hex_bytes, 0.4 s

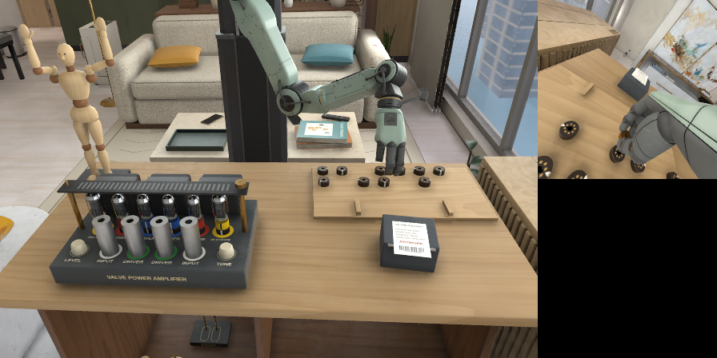R 328 624 1032, 1 100 0, -19 0 -98, 12, tips 22 43 148, 31 75 150, 8 74 149, -13 50 71. Base. Camera 703, -2 53 85, 100 4 0

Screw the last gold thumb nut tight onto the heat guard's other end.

2ECA6C64C7FF8008A6FFF7EB7AB83E80C81D80F80081A80E7FF81F7EA800800800
